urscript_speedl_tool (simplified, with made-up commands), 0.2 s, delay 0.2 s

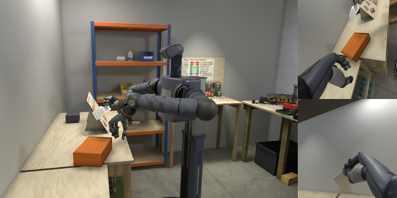R -266 325 1390, -41 24 -88, -60 -80 6, 0, tips 14 44 121, 23 49 124, 5 54 123, -10 43 56, -22 42 51. L -139 400 1042, 1 100 0, 85 -1 -52, 24, tips 15 -27 125, 23 -66 126, 6 -67 126, -9 -40 66, -21 -39 60. Base. Camera 607, 0 20 98, 100 -1 0

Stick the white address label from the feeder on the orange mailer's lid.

right: speedl(in_tool([0.007, -0.047, 0.113, -0.34, -0.43, 0.44]), a=5)
right: rq_move(255)
right: set_thumb([-0.006, -0.050, 0.040])
right: set_index([0.003, 0.025, 0.024])
right: set_middle([-0.001, 0.024, 0.020])
right: set_ring([0.000, 0.008, -0.008])
right: set_little([0.000, 0.000, 0.000])
left: speedl(in_tool([-0.062, -0.225, 0.065, 0.00, -0.01, 0.82]), a=5)
left: rq_move(191)
left: set_thumb([0.000, 0.000, 0.000])
left: set_index([0.000, 0.000, 0.000])
left: set_middle([0.000, 0.000, 0.000])
left: set_ring([0.000, 0.000, 0.000])
left: set_little([0.000, 0.000, 0.000])
set_base([0.000, 0.000, 0.00])
